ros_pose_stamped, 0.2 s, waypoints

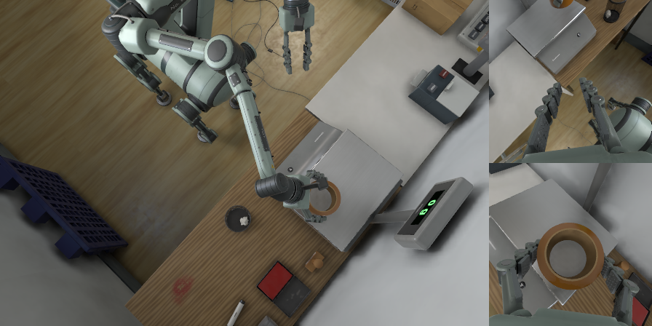R 823 -181 168, 53 41 -75, 61 -79 0, 100. L 515 56 243, 48 -34 -81, -58 -81 0, 38. Camera 716 -399 1082, -14 16 -98, 74 67 0
right_pose: {position: {x: 0.8226, y: -0.1805, z: 0.1676}, orientation: {x: -0.885, y: -0.299, z: -0.338, w: 0.116}}
right_gripper: {position: 0.1001}
left_pose: {position: {x: 0.5148, y: 0.0564, z: 0.2432}, orientation: {x: 0.906, y: -0.290, z: 0.293, w: 0.092}}
left_gripper: {position: 0.0384}

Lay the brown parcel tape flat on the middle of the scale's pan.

right_pose: {position: {x: 0.8398, y: -0.1369, z: 0.1686}, orientation: {x: -0.880, y: -0.315, z: -0.335, w: 0.121}}
right_gripper: {position: 0.0905}
left_pose: {position: {x: 0.5150, y: 0.0563, z: 0.2434}, orientation: {x: 0.906, y: -0.290, z: 0.293, w: 0.092}}
